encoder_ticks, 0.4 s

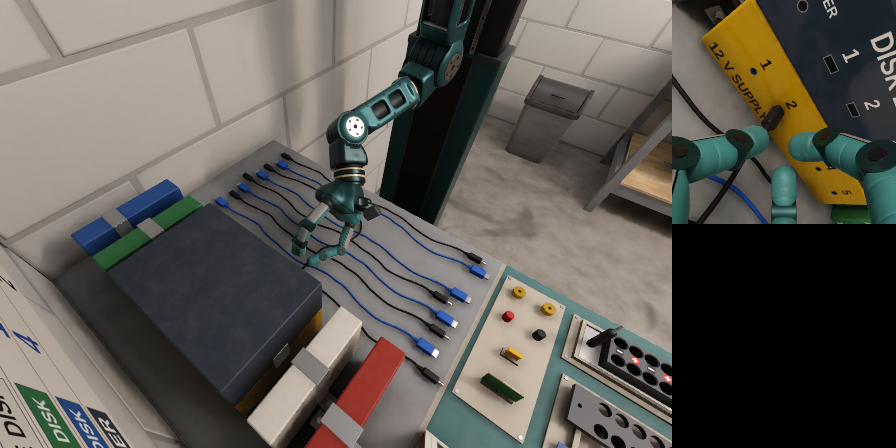R joints 11 -11 93 48 -57 14, 499 6 66, 90 -6 -43, 16 -88 45, 20, tips 0 -21 152, 11 6 149, -18 11 152. Torso joints 771. Base. Camera 740 236 542, -53 -36 -77, -59 81 3
2174,1927,3112,2597,1403,2209,20,0,-21,152,11,6,149,-18,11,152,771,0,0,2048

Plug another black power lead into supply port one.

2296,1861,3218,2514,1351,2325,32,0,-24,152,21,12,152,-21,12,152,771,0,0,2048
